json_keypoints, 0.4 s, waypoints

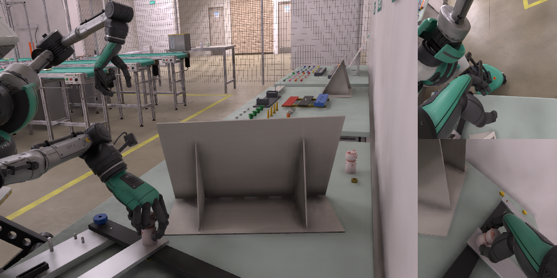R 461 -176 64, 0 0 -100, 84 -55 0, 25, tips 16 28 124, 24 67 125, 7 68 125, -10 43 56, -22 42 51. L 383 281 306, 35 2 -94, 93 5 35, 45, tips 15 -16 124, 24 -77 125, 6 -76 125, -10 -40 66, -21 -40 59. Base. Camera 526 -878 463, 10 95 -29, 99 -12 -6
{"right": {"points": [460.7, -175.8, 184.0, 442.5, -163.3, 64.0, 479.8, -187.8, 64.0], "thumb": [15.7, 28.0, 123.8], "index": [24.4, 67.5, 124.9], "middle": [6.6, 67.7, 124.7], "ring": [-10.4, 43.1, 55.8], "little": [-21.7, 41.6, 51.1]}, "left": {"points": [340.4, 278.9, 418.3, 413.2, 282.5, 317.6, 352.2, 279.3, 294.6], "thumb": [15.0, -16.5, 124.1], "index": [23.7, -77.1, 125.2], "middle": [6.1, -76.2, 124.7], "ring": [-9.8, -40.4, 66.1], "little": [-21.2, -39.5, 59.1]}, "base": [0.0, 0.0, 0.000]}

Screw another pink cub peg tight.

{"right": {"points": [460.6, -175.7, 183.8, 436.8, -166.4, 63.8, 484.8, -184.5, 63.8], "thumb": [15.7, 24.1, 123.8], "index": [24.5, 70.2, 125.1], "middle": [6.5, 71.1, 124.9], "ring": [-10.6, 43.4, 55.6], "little": [-21.3, 41.6, 51.0]}, "left": {"points": [340.1, 279.0, 418.4, 412.9, 282.6, 317.6, 352.0, 279.3, 294.6]}, "base": [-0.1, -0.1, 0.000]}
